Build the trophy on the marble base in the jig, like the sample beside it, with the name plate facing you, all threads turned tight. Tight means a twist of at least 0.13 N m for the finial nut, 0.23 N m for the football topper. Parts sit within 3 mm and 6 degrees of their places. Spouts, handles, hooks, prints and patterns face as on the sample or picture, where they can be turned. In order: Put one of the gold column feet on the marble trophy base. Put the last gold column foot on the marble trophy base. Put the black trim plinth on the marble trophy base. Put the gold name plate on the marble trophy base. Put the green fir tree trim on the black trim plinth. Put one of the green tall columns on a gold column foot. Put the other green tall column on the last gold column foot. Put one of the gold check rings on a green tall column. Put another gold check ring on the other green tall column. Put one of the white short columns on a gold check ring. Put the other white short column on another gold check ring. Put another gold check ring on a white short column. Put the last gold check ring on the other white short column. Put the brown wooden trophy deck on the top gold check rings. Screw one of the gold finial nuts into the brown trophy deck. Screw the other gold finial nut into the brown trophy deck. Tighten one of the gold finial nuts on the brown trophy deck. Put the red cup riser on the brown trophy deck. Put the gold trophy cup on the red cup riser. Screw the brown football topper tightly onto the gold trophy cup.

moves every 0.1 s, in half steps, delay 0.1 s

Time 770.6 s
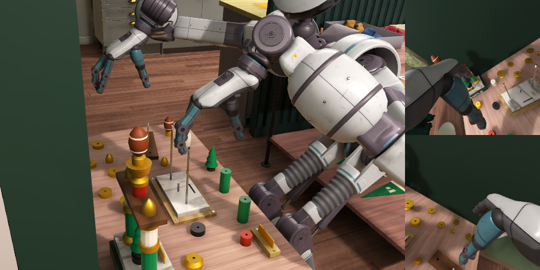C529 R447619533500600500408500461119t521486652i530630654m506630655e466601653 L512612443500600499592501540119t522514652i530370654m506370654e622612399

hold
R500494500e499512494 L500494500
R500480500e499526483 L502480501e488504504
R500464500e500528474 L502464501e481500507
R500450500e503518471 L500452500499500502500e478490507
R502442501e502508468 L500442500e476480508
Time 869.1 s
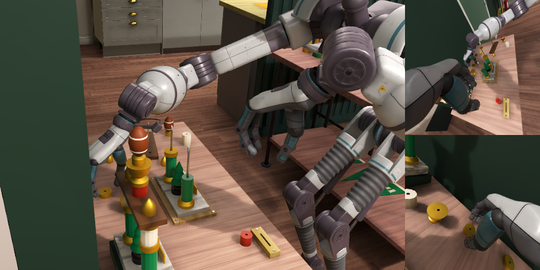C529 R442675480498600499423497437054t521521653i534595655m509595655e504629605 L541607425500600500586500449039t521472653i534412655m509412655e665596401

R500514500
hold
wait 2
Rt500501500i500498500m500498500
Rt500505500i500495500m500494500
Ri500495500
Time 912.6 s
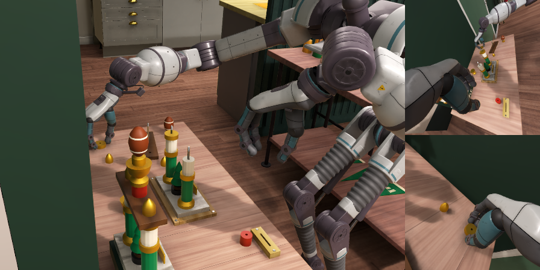C529 R423677547498600499423498437033t521527654i534581655m509581655e512630656 L541607425500600500586500449039t522472653i533413654m509412654e664596401

Rt501512498i499497499m500497498
Rt502518496i499495498m500495497
R499500502i499494498
R500482500t502517497i499493498m499493498
R502458497500498500500i499492498
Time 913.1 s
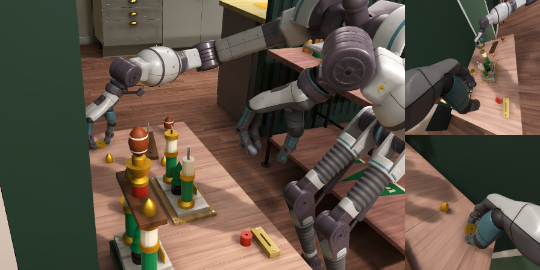C529 R423677547498600499423498437030t521530653i534581655m509581654e512630656 L541607425500600500586500449039t522472653i533413654m509412654e664596401

R517446483t501515497e490478500
R534448465500496500500m500492497
R551452448500496500500
R560448435500494500500
R565444428500494500500
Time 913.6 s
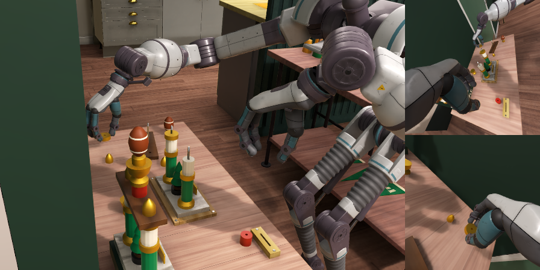C529 R430665539498600498424497435030t521530653i534580655m509580655e510627655 L541607425500600500586500449039t522472653i533413654m509412654e664596401

R567444429500494500500
R567446429501494498500e481488460
R567444429501494498500e481486457
R568442428498494499500e480488452
R568446428500494500500e482490449
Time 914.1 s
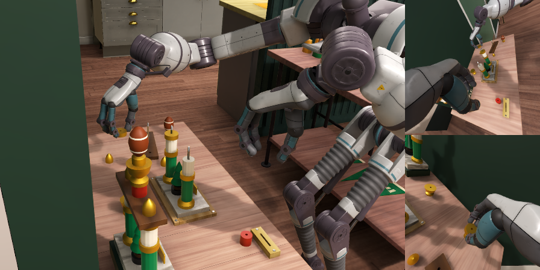C529 R447650521498600498428497431030t521530653i534580655m509580655e506625646 L541607425500600500586500449039t522472653i533413654m509412654e664596401

R567446429501494498500e481488443
R567442429501494498500e482484439
R567444429500494500500e483486437
R568444428500494500500e483482434
R567446429500494500500
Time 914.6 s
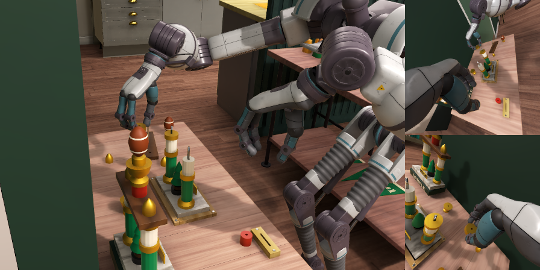C529 R464636502498600498432497427030t521530653i534580655m509580655e502621631 L541607425500600500586500449039t522472653i533413654m509412654e664596401

R567444429500492500500
R567444429
R567444429501494498500
R567444429501494498500
R565448431500494500500e495468423
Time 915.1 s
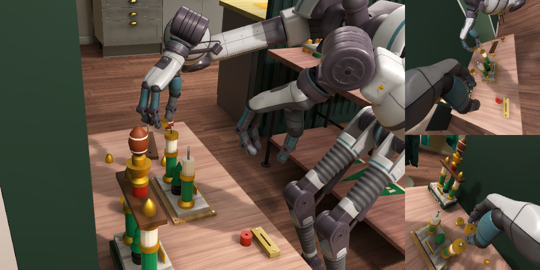C529 R482621484498600498436498423030t521530653i534580655m509580655e498616612 L541607425500600500586500449039t522472653i533413654m509412654e664596401

R559462436498494499500e499474436
R551482445498494499500
R538512460500494500500
R524534476500494500500
R512544486
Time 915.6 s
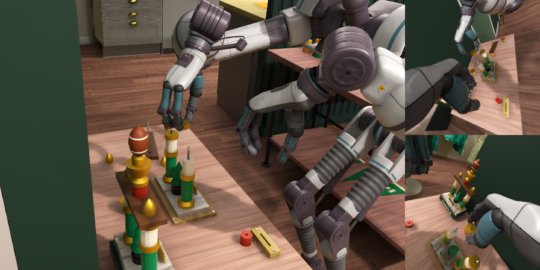C529 R495617470498600498440498420030t521530653i534580655m509580655e498612596 L541607425500600500586500449039t522472653i533413654m509412654e664596401

R505540493
R501524498500498500500
hold
hold
hold
hold
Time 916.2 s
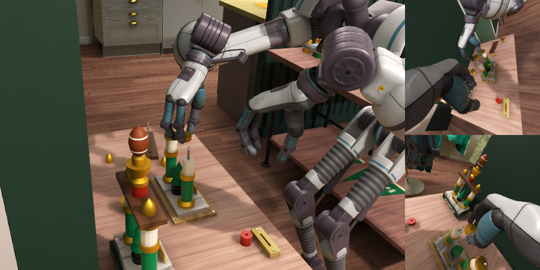C529 R496623469499600498441498419030t521530653i534580655m509580655e500616596 L541607425500600500586500449039t522472653i533413654m509412654e664596401

R509504487
R519510477
R519514477
R511514484
R506514492
R503514500
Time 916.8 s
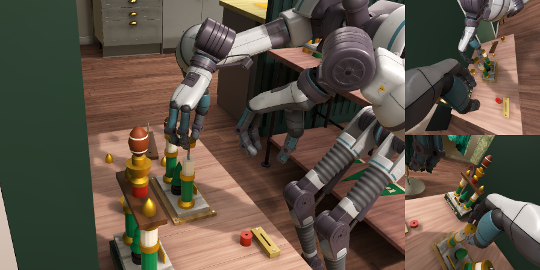C529 R499626465499600498441498419030t521530653i534580655m509580655e501617592 L541607424500600500586500449039t522472653i533413654m509412654e664596401

R499510502
hold
hold
hold
R500514500
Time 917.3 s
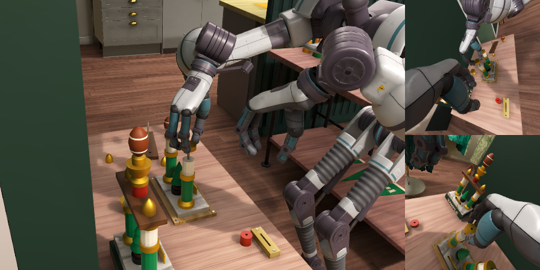C529 R499628465499600498441498419030t521530653i534580655m509580655e502619592 L541607425500600500586500449039t522472653i533413654m509412654e664596401

R500528500
R502534501
R500528500e502512511
R500522500e501508508
R500516500e501508508
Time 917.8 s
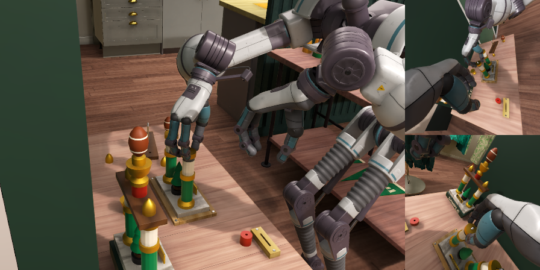C529 R499634465499600498441498419030t521530653i534580655m509580655e502622594 L541607425500600500586500449039t522472653i533413654m509412654e664596401

R500510500e502506504
Re500502503
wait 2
Rt500508499i499496499m500496499
R500500500t501500500i500499500m500499500
Rt500499500i500501500m500501500
hold
